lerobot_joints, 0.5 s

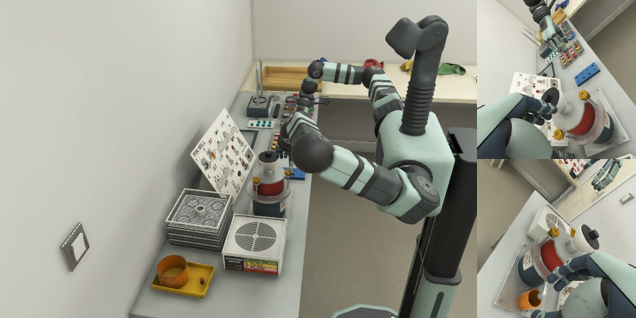R joints 146 86 40 92 76 -36 -147, 384 -426 266, 0 1 -100, 37 93 1, 35, tips 13 15 104, 20 63 106, 5 63 105, -8 34 56. L joints 124 18 74 112 39 -9 -55, 403 -79 352, -1 0 -100, -33 94 0, 81, tips 13 10 103, 18 -88 105, 3 -89 106, -10 -90 102. Torso joints 818. Base. Camera 303 1048 1118, 19 -81 -55, -98 -20 -5
{"right_j1.pos": 145.6, "right_j2.pos": 86.1, "right_j3.pos": 39.6, "right_j4.pos": 91.9, "right_j5.pos": 75.8, "right_j6.pos": -36.4, "right_j7.pos": -147.3, "right_grip.pos": 44, "right_thumb_x.pos": 12.8, "right_thumb_y.pos": 15.3, "right_thumb_z.pos": 104.4, "right_index_x.pos": 20.1, "right_index_y.pos": 63.2, "right_index_z.pos": 105.5, "right_middle_x.pos": 5.1, "right_middle_y.pos": 63.3, "right_middle_z.pos": 105.1, "right_ring_x.pos": -8.4, "right_ring_y.pos": 33.7, "right_ring_z.pos": 55.5, "left_j1.pos": 123.8, "left_j2.pos": 17.9, "left_j3.pos": 74.4, "left_j4.pos": 112.3, "left_j5.pos": 39.2, "left_j6.pos": -9.3, "left_j7.pos": -55.0, "left_grip.pos": 100, "left_thumb_x.pos": 12.7, "left_thumb_y.pos": 10.5, "left_thumb_z.pos": 103.3, "left_index_x.pos": 17.6, "left_index_y.pos": -88.0, "left_index_z.pos": 104.6, "left_middle_x.pos": 3.3, "left_middle_y.pos": -89.3, "left_middle_z.pos": 105.6, "left_ring_x.pos": -10.3, "left_ring_y.pos": -90.1, "left_ring_z.pos": 102.1, "t1.pos": 818.2, "forward.pos": 0.0, "left.pos": 0.0, "turn_left.pos": 0.0}

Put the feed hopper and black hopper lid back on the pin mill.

{"right_j1.pos": 145.6, "right_j2.pos": 86.1, "right_j3.pos": 39.6, "right_j4.pos": 91.9, "right_j5.pos": 75.8, "right_j6.pos": -36.4, "right_j7.pos": -147.3, "right_grip.pos": 44, "right_thumb_x.pos": 12.5, "right_thumb_y.pos": 15.0, "right_thumb_z.pos": 104.5, "right_index_x.pos": 20.0, "right_index_y.pos": 62.9, "right_index_z.pos": 105.7, "right_middle_x.pos": 5.0, "right_middle_y.pos": 63.2, "right_middle_z.pos": 105.6, "right_ring_x.pos": -8.4, "right_ring_y.pos": 33.7, "right_ring_z.pos": 55.6, "left_j1.pos": 125.4, "left_j2.pos": 21.8, "left_j3.pos": 74.0, "left_j4.pos": 117.7, "left_j5.pos": 39.7, "left_j6.pos": -8.7, "left_j7.pos": -54.3, "left_grip.pos": 100, "left_thumb_x.pos": 11.9, "left_thumb_y.pos": 10.0, "left_thumb_z.pos": 103.2, "left_index_x.pos": 17.5, "left_index_y.pos": -88.6, "left_index_z.pos": 104.4, "left_middle_x.pos": 3.3, "left_middle_y.pos": -89.5, "left_middle_z.pos": 105.5, "left_ring_x.pos": -10.2, "left_ring_y.pos": -90.1, "left_ring_z.pos": 102.1, "t1.pos": 818.2, "forward.pos": -0.1, "left.pos": -0.2, "turn_left.pos": 0.0}
